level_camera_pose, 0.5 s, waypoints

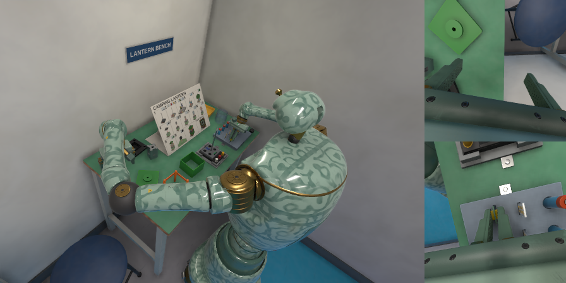R 307 882 1001, -24 91 -35, -82 1 57, 10. L -249 777 594, 0 100 1, -76 1 -64, 110. Base. Camera 923, 14 67 73, 98 -20 0
R577721500476591465418501557010 L438694399500600501424501436110 B500500500

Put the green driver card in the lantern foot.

R577715500476590464417501556000 L438694398500600500424500435110
